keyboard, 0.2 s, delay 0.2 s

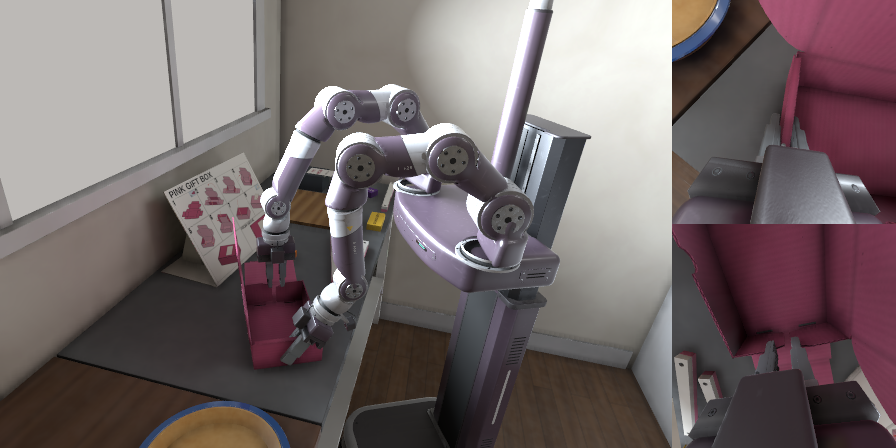R -118 655 981, 1 100 -3, -97 1 -25, 22. L -63 700 755, -58 80 -16, -25 1 97, 14. Base. Camera 1529, 3 44 90, 100 -7 0

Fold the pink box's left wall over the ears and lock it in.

L> f1 x3
